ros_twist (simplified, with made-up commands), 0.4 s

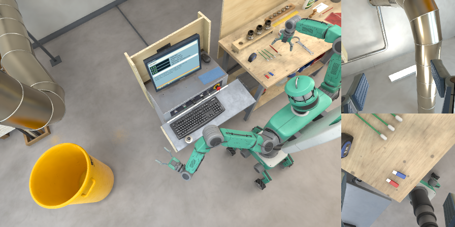R 468 -332 320, 0 0 -100, -94 -35 0, 116. L 364 852 245, 92 34 17, -34 94 -8, 84. Base. Camera -45 828 1545, 43 -14 -89, -56 -81 -14

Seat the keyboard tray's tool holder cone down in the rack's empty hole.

right_twist: {linear: {x: 0.000, y: -0.001, z: 0.000}, angular: {x: 0.00, y: 0.00, z: 0.00}}
right_gripper: {position: 0.116}
left_twist: {linear: {x: 0.000, y: -0.001, z: 0.001}, angular: {x: 0.00, y: 0.00, z: 0.00}}
left_gripper: {position: 0.084}
cmd_vel: {linear: {x: -0.010, y: -0.267}, angular: {z: 0.034}}
